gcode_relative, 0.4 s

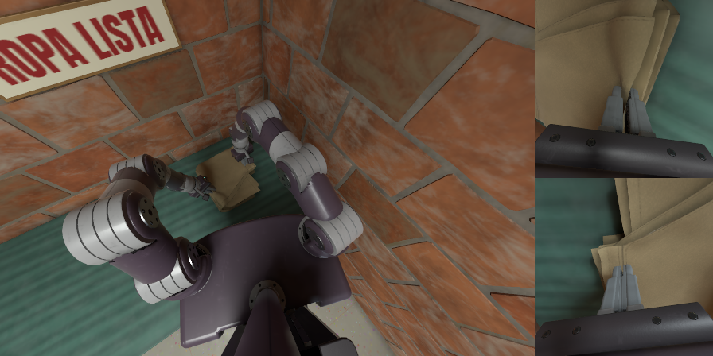R 516 -19 875, 1 1 -100, -46 89 0, 2. L 422 168 836, 18 -37 -91, -39 83 -41, 10. Base. Camera 5 -15 1653, 45 -11 -89, -24 -97 0

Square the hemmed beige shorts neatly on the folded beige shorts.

T1 G91 G1 X0.0 Y0.0 Z0.0 A0.0 B0.0 C0.0 S6.0
T2 G91 G1 X-0.6 Y2.0 Z0.5 A0.0 B0.0 C0.0 S7.4
